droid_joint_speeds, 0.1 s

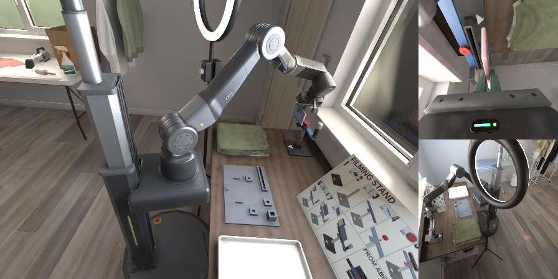R joints -15 53 50 35 62 -74, 729 241 271, 14 56 -82, -97 23 -1, 8. Torso joints 505. Base. Camera 32 -608 743, 19 79 -59, 98 -19 6

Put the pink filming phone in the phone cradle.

[-0.03, 0.05, -0.14, -0.03, 0.06, 0.08, 1.00, 0.000, 0.000, 0.000, 0.00]
